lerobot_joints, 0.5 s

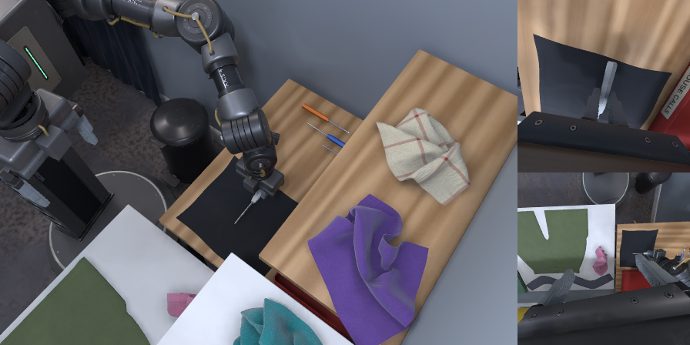R joints 168 3 -147 101 -27 68 -173, 438 -128 1277, 0 0 -100, 0 100 0, 110. L joints 95 6 -118 61 -68 17 46, 632 139 859, 0 0 -100, 98 -19 0, 15. Torso joints 713. Base. Camera 858 -269 1842, -23 41 -88, 90 44 -3
{"right_j1.pos": 167.6, "right_j2.pos": 3.5, "right_j3.pos": -146.7, "right_j4.pos": 101.0, "right_j5.pos": -26.7, "right_j6.pos": 68.1, "right_j7.pos": -172.6, "right_grip.pos": 100, "left_j1.pos": 94.8, "left_j2.pos": 6.5, "left_j3.pos": -117.7, "left_j4.pos": 60.9, "left_j5.pos": -68.2, "left_j6.pos": 17.3, "left_j7.pos": 45.6, "left_grip.pos": 14, "t1.pos": 712.8, "forward.pos": 0.0, "left.pos": 0.0, "turn_left.pos": 0.0}

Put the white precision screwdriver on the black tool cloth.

{"right_j1.pos": 167.6, "right_j2.pos": 3.5, "right_j3.pos": -146.7, "right_j4.pos": 101.0, "right_j5.pos": -26.6, "right_j6.pos": 68.1, "right_j7.pos": -172.6, "right_grip.pos": 100, "left_j1.pos": 91.2, "left_j2.pos": 0.4, "left_j3.pos": -119.3, "left_j4.pos": 52.3, "left_j5.pos": -66.7, "left_j6.pos": 18.4, "left_j7.pos": 44.4, "left_grip.pos": 11, "t1.pos": 712.8, "forward.pos": -0.1, "left.pos": 0.0, "turn_left.pos": 0.0}
